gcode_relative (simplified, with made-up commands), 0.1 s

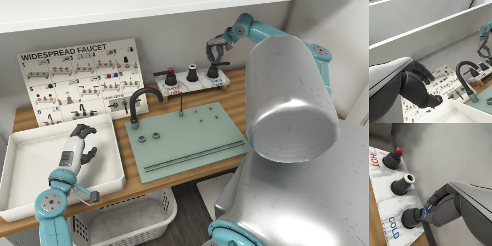R 541 -536 144, 5 -12 -99, 99 -11 6, 10, tips 15 33 124, 21 59 125, 4 58 126. L 588 109 148, 35 -78 -52, -37 39 -84, 40, tips 15 -19 124, 21 -75 125, 4 -74 125. Base. Camera 81 375 709, 40 -60 -69, -82 -57 2

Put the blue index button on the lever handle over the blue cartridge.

T1 G91 G1 X0.0 Y0.0 Z0.0 A0.0 B0.0 C0.0 S0.0
T2 G91 G1 X0.0 Y0.0 Z0.0 A0.0 B0.0 C0.0 S40.4
